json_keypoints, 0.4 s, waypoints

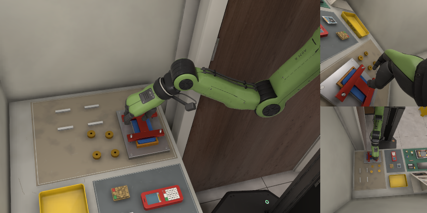R 590 -166 910, 11 -23 -97, 95 32 4, 23, tips 15 20 124, 15 73 125, 6 44 71, -10 41 63. Base. Camera 670 477 1706, -15 -65 -74, -99 10 11
{"arm": {"points": [576.0, -138.4, 1025.9, 569.2, -173.0, 909.2, 610.0, -159.4, 910.7], "thumb": [14.9, 20.2, 124.1], "index": [15.1, 72.7, 125.3], "middle": [6.5, 43.7, 71.5], "ring": [-10.0, 41.2, 62.7]}, "base": [0.0, 0.0, 0.000]}

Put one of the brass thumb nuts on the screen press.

{"arm": {"points": [656.2, -60.4, 1004.3, 674.7, -114.9, 896.8, 707.8, -87.0, 897.1], "thumb": [15.1, 19.9, 124.0], "index": [15.0, 72.9, 125.3], "middle": [6.5, 43.6, 74.3], "ring": [-10.1, 40.8, 65.5]}, "base": [-0.1, 0.0, 0.000]}
